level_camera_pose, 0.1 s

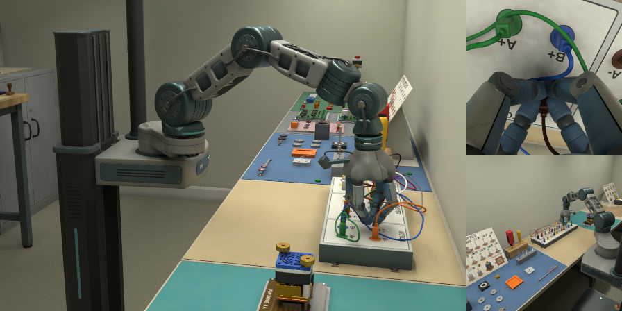R 305 453 1243, 8 100 1, 67 -6 74, 3, tips 0 -6 155, 9 0 158, 0 16 154, -17 0 155. Base. Camera 525, 0 24 97, 100 -1 0
R576613561508600501567494574003t500500500i500500500m500500500r500500500 B500500500

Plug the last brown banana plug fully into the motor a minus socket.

R576614561504600501567497574000t500492500i502500495m500498499r503500499
